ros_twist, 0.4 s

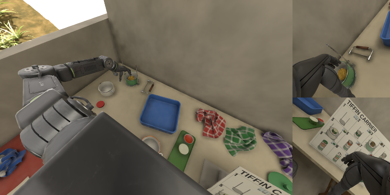R 59 -400 917, 0 0 -100, 100 0 0, 81, tips 13 -10 103, 18 89 104, 3 90 105, -11 90 102, -24 88 86. L 478 495 946, 2 0 -100, -98 20 -2, 81, tips 12 10 103, 18 -89 104, 4 -90 106, -11 -89 102, -24 -88 86. Base. Head 35 55. Camera 110 42 1475, 47 33 -82, 57 -82 0

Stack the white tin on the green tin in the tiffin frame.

right_twist: {linear: {x: 0.001, y: 0.000, z: 0.000}, angular: {x: 0.00, y: 0.00, z: 0.00}}
right_gripper: {position: 0.081}
right_thumb: {thumb_x: 0.000, thumb_y: 0.000, thumb_z: 0.000}
right_index: {index_x: 0.000, index_y: 0.000, index_z: 0.000}
right_middle: {middle_x: 0.000, middle_y: 0.000, middle_z: 0.000}
right_ring: {ring_x: 0.000, ring_y: 0.000, ring_z: 0.000}
right_little: {little_x: 0.000, little_y: 0.000, little_z: 0.000}
left_twist: {linear: {x: -0.068, y: 0.083, z: 0.008}, angular: {x: -0.02, y: -0.03, z: -0.11}}
left_gripper: {position: 0.081}
left_thumb: {thumb_x: 0.000, thumb_y: 0.000, thumb_z: 0.000}
left_index: {index_x: 0.000, index_y: 0.000, index_z: 0.000}
left_middle: {middle_x: 0.000, middle_y: 0.000, middle_z: 0.000}
left_ring: {ring_x: 0.000, ring_y: 0.000, ring_z: 0.000}
left_little: {little_x: 0.000, little_y: 0.000, little_z: 0.000}
cmd_vel: {linear: {x: 0.000, y: 0.000}, angular: {z: 0.000}}
head: {pan: 0.00, tilt: 0.00}
